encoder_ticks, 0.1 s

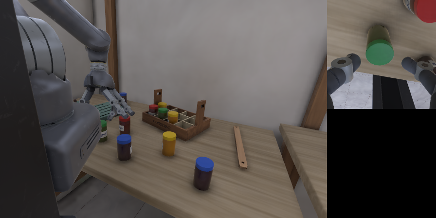R joints -60 45 -74 132 29 68 39, 394 -20 113, -20 -2 -98, -25 -97 7, 63, tips 0 -44 176, 30 122 159, 0 42 178, -30 121 160. Torso joints 761. Base. Camera -227 -222 364, 94 -8 -33, -7 -100 5
1362,2563,1210,3546,2383,2826,2490,63,0,-44,176,30,122,159,0,42,178,-30,121,160,761,0,0,2048

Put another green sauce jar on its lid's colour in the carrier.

1364,2564,1214,3548,2384,2827,2490,64,0,-44,176,30,125,156,0,43,178,-30,125,157,761,0,0,2048
